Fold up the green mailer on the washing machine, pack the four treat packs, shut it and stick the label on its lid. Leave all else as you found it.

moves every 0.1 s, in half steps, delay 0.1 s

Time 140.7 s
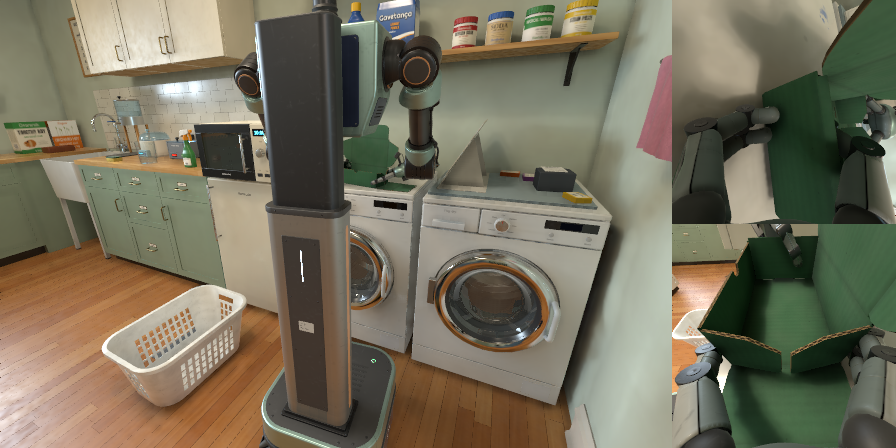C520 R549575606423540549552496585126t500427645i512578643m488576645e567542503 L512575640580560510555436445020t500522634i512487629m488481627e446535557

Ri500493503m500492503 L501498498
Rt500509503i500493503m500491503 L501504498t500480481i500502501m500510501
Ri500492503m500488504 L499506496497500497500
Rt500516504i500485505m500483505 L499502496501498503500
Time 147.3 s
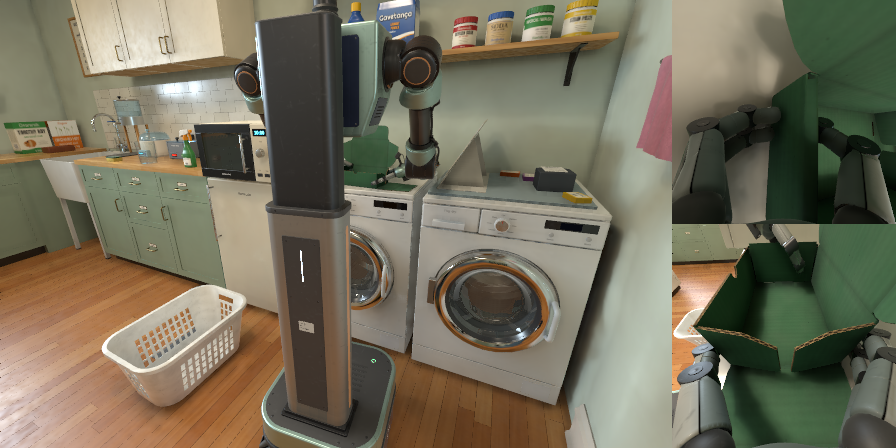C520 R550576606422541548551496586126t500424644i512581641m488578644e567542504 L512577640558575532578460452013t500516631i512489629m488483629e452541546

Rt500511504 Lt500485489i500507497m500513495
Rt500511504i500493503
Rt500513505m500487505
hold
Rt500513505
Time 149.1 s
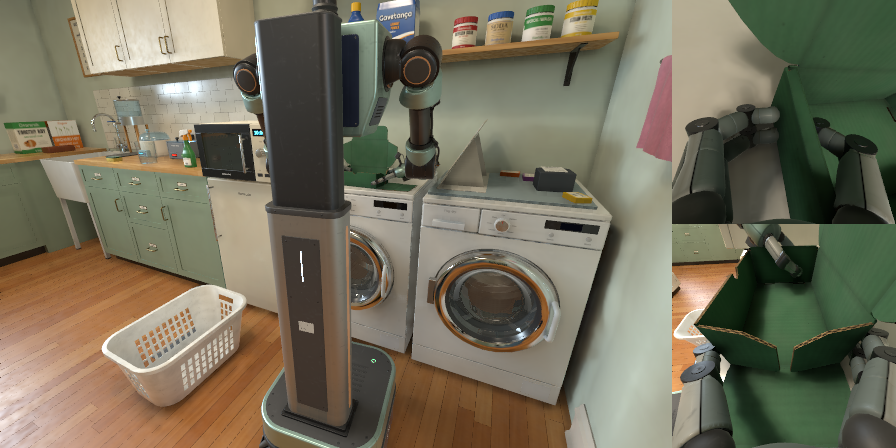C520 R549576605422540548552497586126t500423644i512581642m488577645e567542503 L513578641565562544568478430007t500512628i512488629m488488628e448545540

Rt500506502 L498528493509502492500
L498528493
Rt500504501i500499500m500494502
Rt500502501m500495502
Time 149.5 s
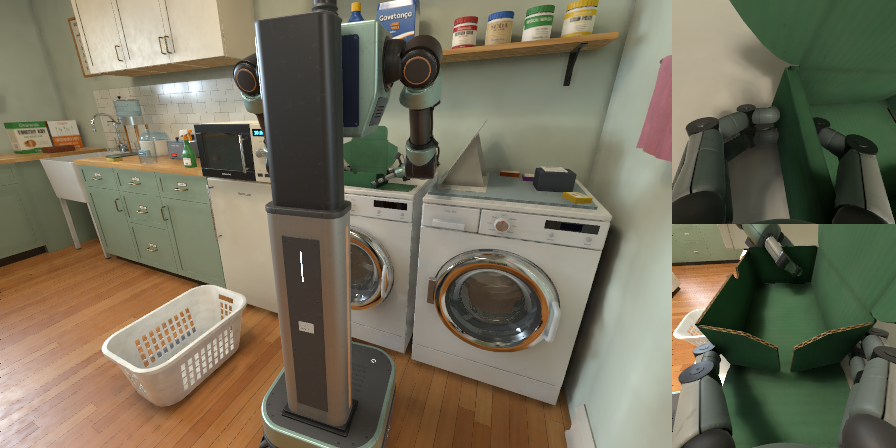C520 R549576606422540549552497585126t500423644i512581642m488577645e567542504 L513578641565562544568478430007t500512629i512488629m488488628e449545540

Ri500501500
Rt500503502i500500501 L498526493508504494500t500494496i500506498m500504499
Rt500505502 L500520494501506496500t500499500i500501500m500501500
Ri500497501m500495502 L500512494496504501500t500501500i500499500m500499500
Rt500504502i500499500m500496502 L500506494493504502500i500499500m500499500
L500500494495502503500
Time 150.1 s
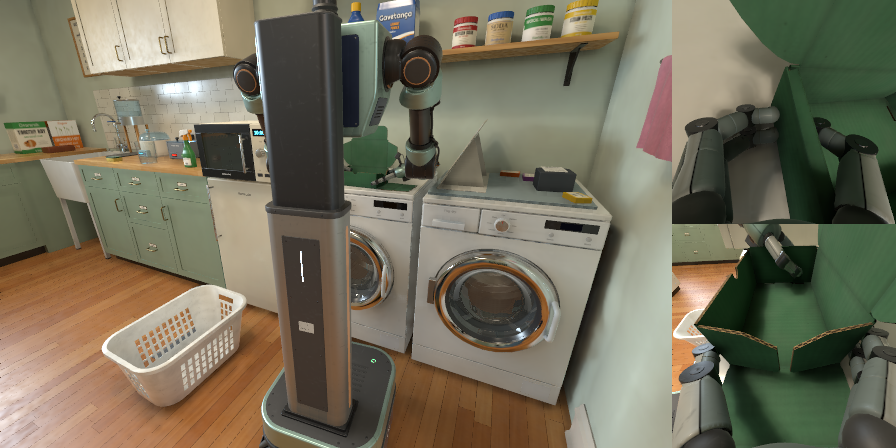C520 R550576606422540548552497586126t500423644i512582642m488577645e567542504 L513579641564565542568477431009t500513629i512487629m488487628e449544541

Rt500504502i500499500m500495502 L497498495498502499500t500502500i500499500m500499500
Lt500509499i500493500m500492500
Lt500510499i500492500m500490501
L499500497502500501500t500509500i500492501m500491502
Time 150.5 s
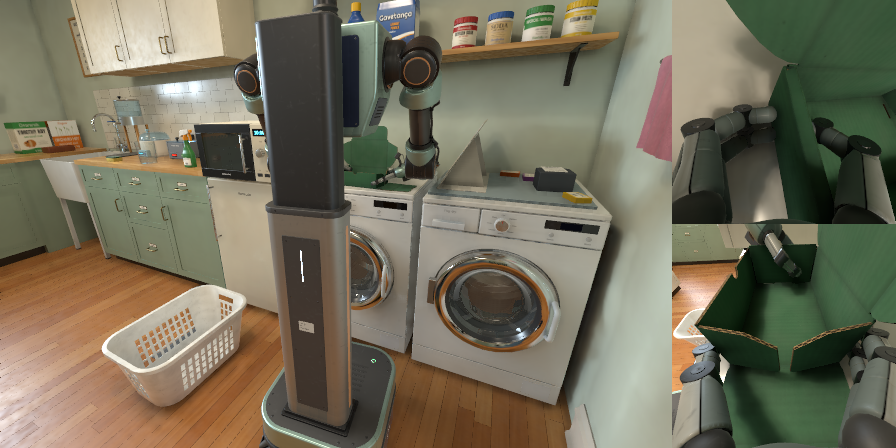C520 R549576606422541548551497586126t500422644i512581642m488577645e567542504 L513579640564567539568475431016t500517629i512484630m488484628e449544542

Rt500505502m500495502 Lt500505501i500497501m500498502
L497492495494500504500t500504501
Rt500505502 L492474487477502513500t500502500
L488456479464502520500t500502500i500499500m500499500
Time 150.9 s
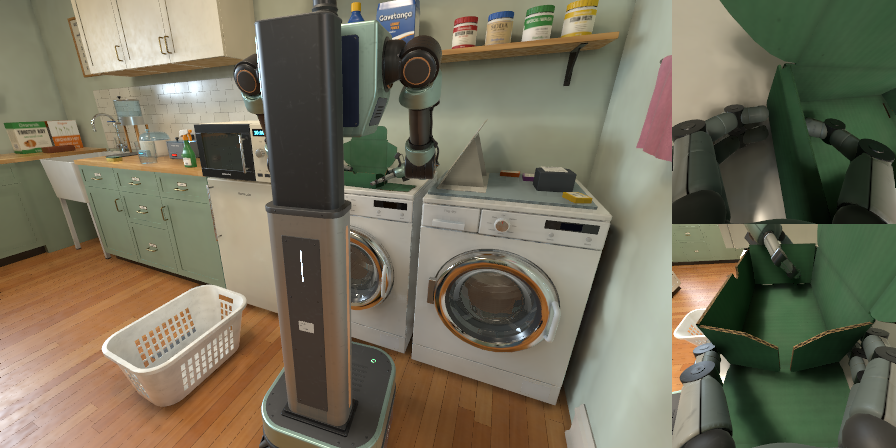C520 R549576606422540548551497586126t500423645i512581642m488577645e567542504 L512579640563568538568475431032t500527630i512477630m488477630e449544542

L485452476460502518500
L484454473463502517500t500497500i500501500m500501500
L482454471465502516500t500493498i500504499m500503499
L483456469470502515500t500490497i500507498m500507498
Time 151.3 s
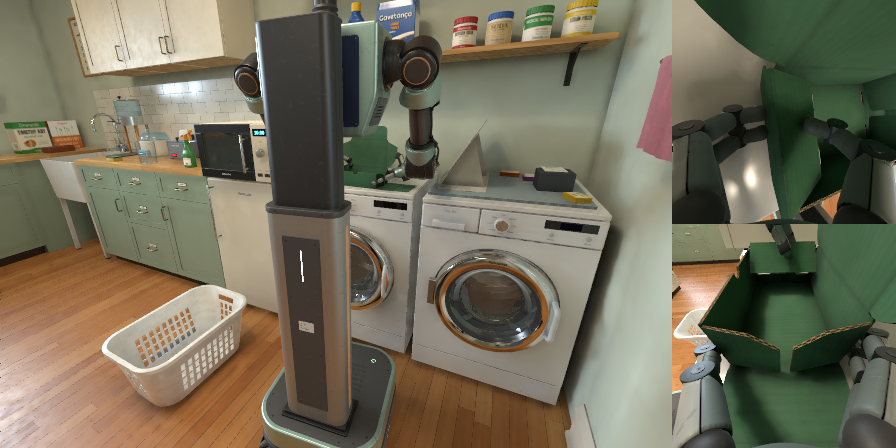C520 R549576606422541548551497586126t500424645i512581642m488577645e567542504 L509570635553583516571466438035t500528630i512476631m488477630e453538552

L487460470473502516500t500487495i500510496m500510496
L492470472478500516500t500488495i500510496m500510496
L500482475484500516500
L506490477491500516500t500496499i500505499m500505499
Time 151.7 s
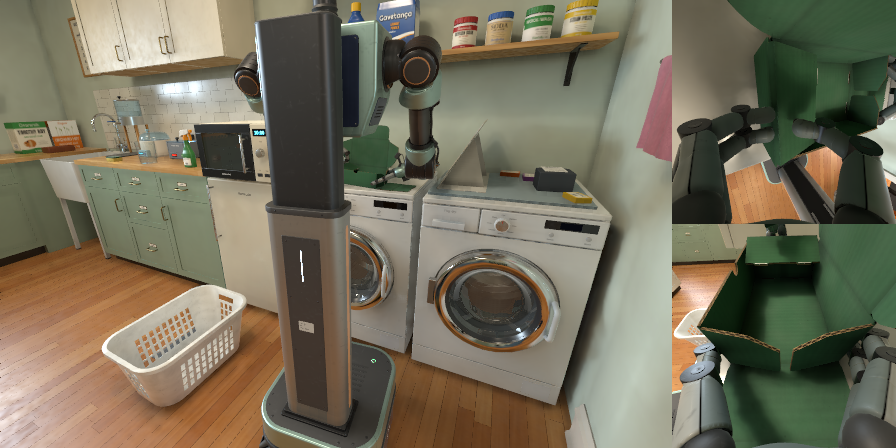C520 R549576606422540548551497586126t500424645i512581642m488577645e567542504 L506562628543590498575463445012t500515625i512485628m488485628e456532557

L508492477494498517500t500497501i500505500m500504500
L504492480496498513500t500506506i500496504m500496504
hold
L499498496499500502500
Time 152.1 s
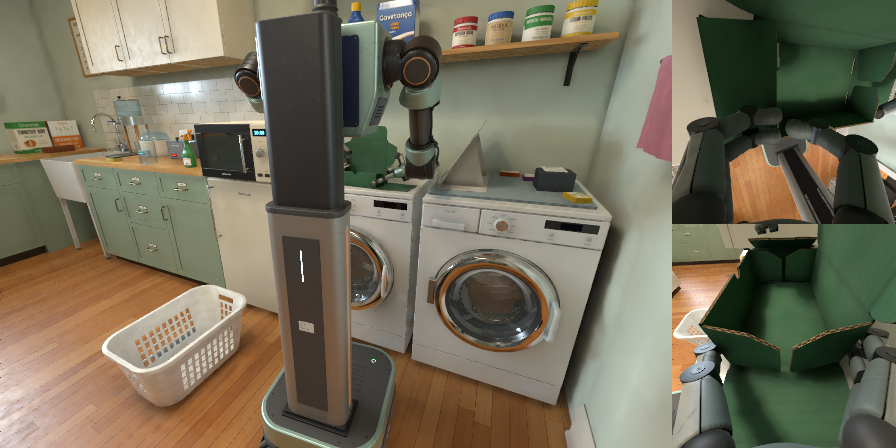C520 R549576606422540548551497586126t500424645i512581642m488577645e567542504 L507560624533594493579469448004t500511626i512490628m488489627e461531557

hold
Lt500501500
hold
hold
L501508498
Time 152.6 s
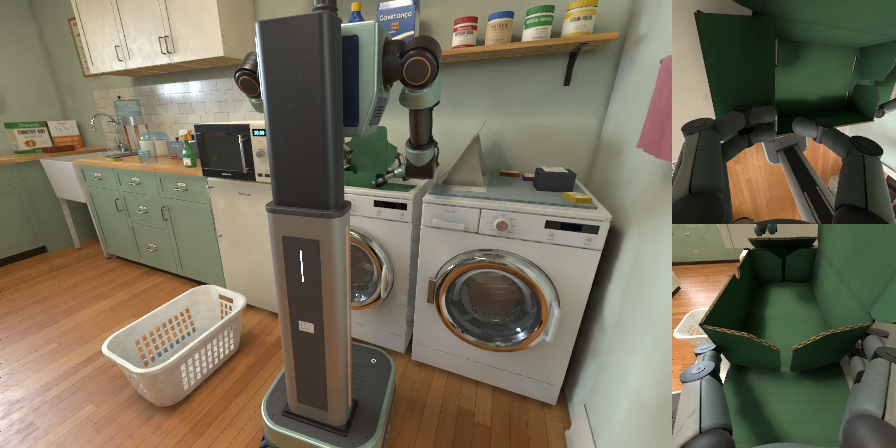C520 R549576606422540548551497586126t500424645i512581642m488577645e567542503 L507560623532595493580469448015t500517629i512485630m488485630e462531557

L500520500500502500500
L500522500
L500518500
L499516497
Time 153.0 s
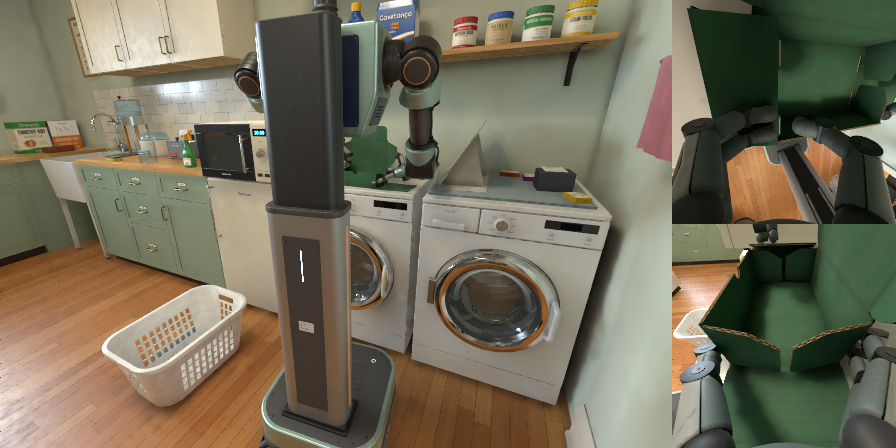C520 R549576606422540548551497586126t500424645i512581642m488577645e567542503 L507564624532595492579469447015t500517629i512485630m488485630e462531557

L499516497m500499501
L501520498m500497503
L501524496
L501528496i500497501m500494505
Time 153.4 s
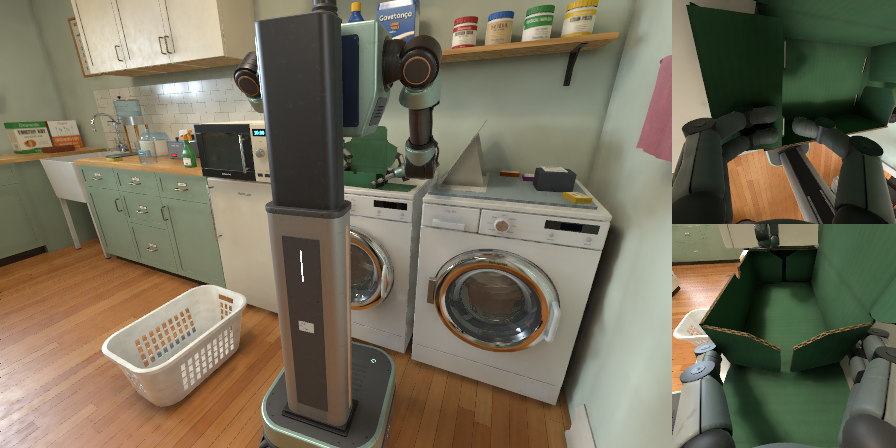C520 R549576606422540548552497586126t500424645i512581642m488577645e567542504 L507566624531595493579470447013t500517629i512486629m488488627e462531557

Rt500503501m500493503 L502534494i500497502m500493506
L504536495i500495503m500491508
hold
Rt500502501i500499501m500494503 Li500494505m500489509
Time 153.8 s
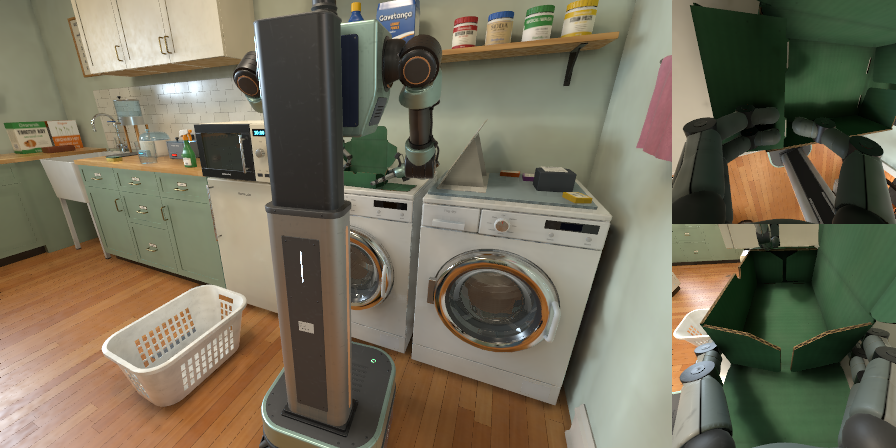C520 R549576606422540548552497586126t500425645i512581642m488577645e567541504 L507566624530595494580472447011t500517629i512488628m488489625e462531557

Li500493505m500488510
Rt500501501i500500501m500495502 Li500492506m500487511
Rt500501500m500496501 L504524495i500491506m500486511
Rt500501500i500501499 L504512495i500491506m500485512
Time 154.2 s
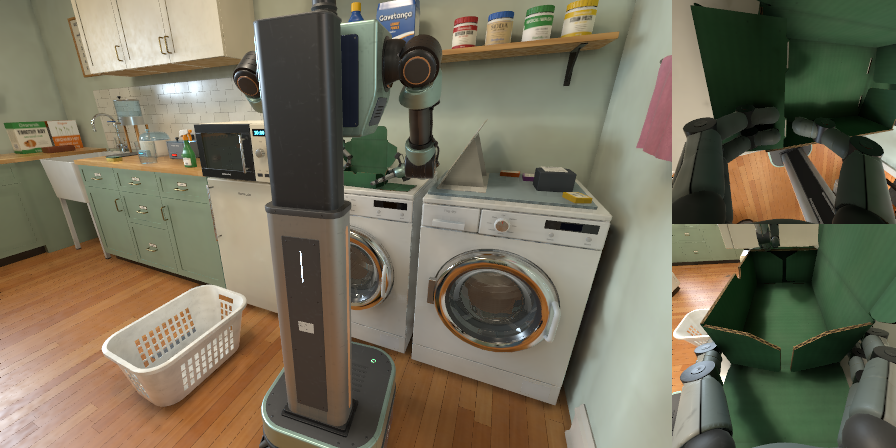C520 R549576606422540549552497586126t500424645i512582642m488578645e567541504 L507566624530595494580472447012t500517629i512487628m488489626e462531557

Rt500501500m500497501 L502500494i500491506m500484512
Rm500499500 L501492496i500491505m500484512
Rt500502501m500498501 L501492496491500484500m500485509
Rt500505502i500499501m500495502 L499498497482502471500i500500499
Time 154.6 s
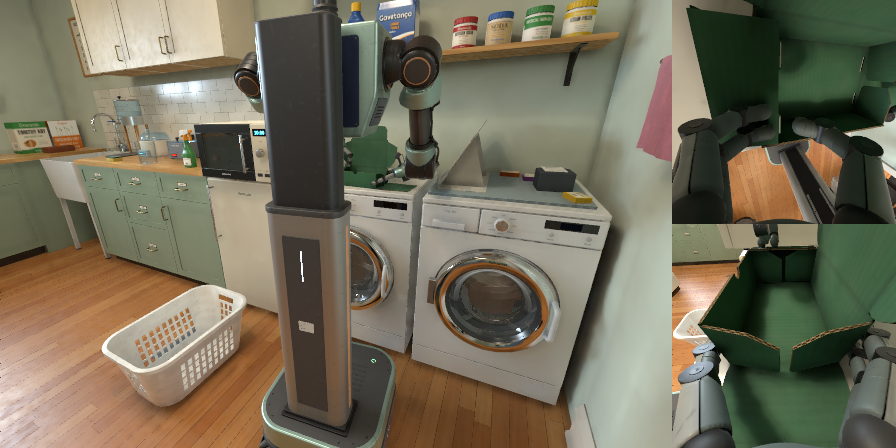C520 R549576606422540548552497586126t500423644i512582641m488577645e567542504 L508564624532595492579469447019t500517629i512478634m488483634e462531557

Rt500507503i500497502m500493503 L497502497478504463500i500505497m500489504
Rt500507503i500496502m500492503 L499506496478504463500i500506496m500491503
L502512494485504474500
Rt500505502i500498501 L504520493m500493502
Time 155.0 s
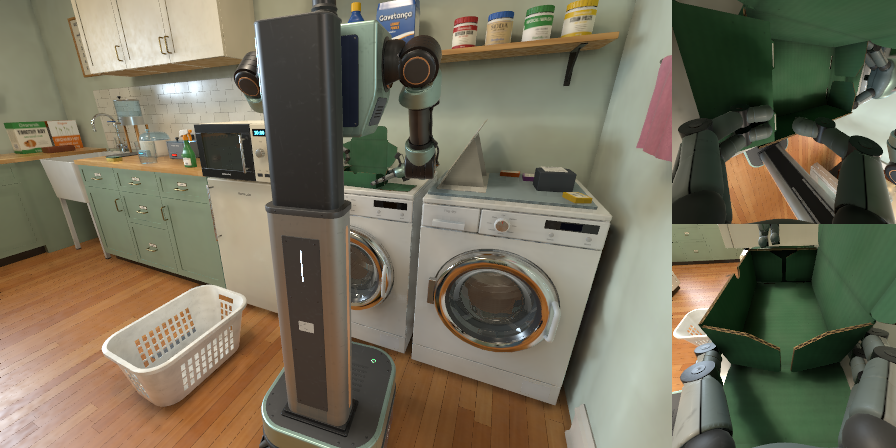C520 R549576606422541548551497586126t500425645i512581642m488577645e567542504 L508562624552582478568444452019t500517629i512482632m488480635e454529562

Rt500504502m500493503 L507526492m500494501
L507530492i500501500m500495501
Rt500503501i500499500m500494502 L507530492495500496500m500495502
Rt500502501i500501500m500495502 Lm500494503
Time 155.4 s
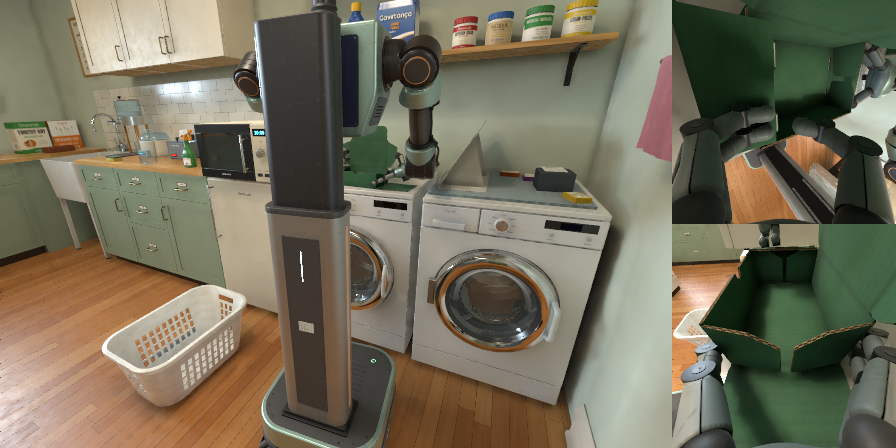C520 R549576606422540548552497586126t500424645i512581642m488577645e567541504 L507563624552582479567445451017t500517629i512484631m488483631e453528562

Lm500494504
hold
Rt500502501i500498501
Ri500498500m500496502 L508520490
Rt500502500i500499500 L505512491
